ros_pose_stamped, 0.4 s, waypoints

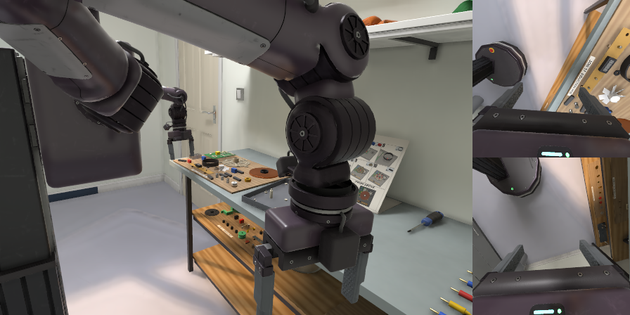R 201 -519 213, 0 0 -100, 97 -25 1, 110. L 478 498 114, 1 -20 -98, 96 29 -5, 110. Base. Camera -28 -688 466, 55 79 -27, 83 -56 2
right_pose: {position: {x: 0.2012, y: -0.5191, z: 0.2131}, orientation: {x: 0.790, y: 0.613, z: 0.000, w: 0.003}}
right_gripper: {position: 0.1100}
left_pose: {position: {x: 0.4784, y: 0.4980, z: 0.1135}, orientation: {x: 0.593, y: 0.799, z: -0.079, w: 0.064}}
left_gripper: {position: 0.1100}
base: {forward: 0.0000, left: 0.0000, turn_left: 0.000}

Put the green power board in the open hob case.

right_pose: {position: {x: 0.2013, y: -0.5193, z: 0.2131}, orientation: {x: 0.790, y: 0.613, z: 0.001, w: 0.002}}
left_pose: {position: {x: 0.5037, y: 0.5383, z: 0.1528}, orientation: {x: 0.687, y: 0.727, z: -0.002, w: 0.001}}
base: {forward: 0.0005, left: 0.0005, turn_left: 0.000}
